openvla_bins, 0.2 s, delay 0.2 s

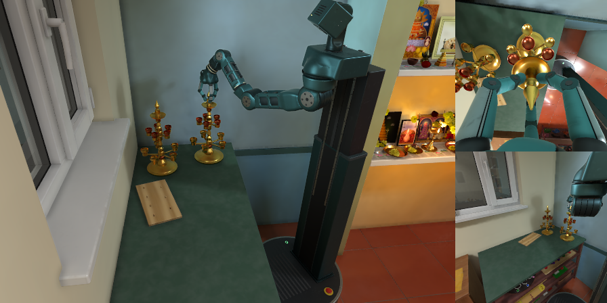R -98 -278 1729, -3 86 52, 96 17 -22, 21, tips 0 -19 153, 17 10 152, -16 9 152. Base. Camera 1019, 3 -86 -51

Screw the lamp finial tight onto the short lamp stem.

128 128 128 129 84 102 48 128 126 128 129 129 128 127 129 128 128 128 128
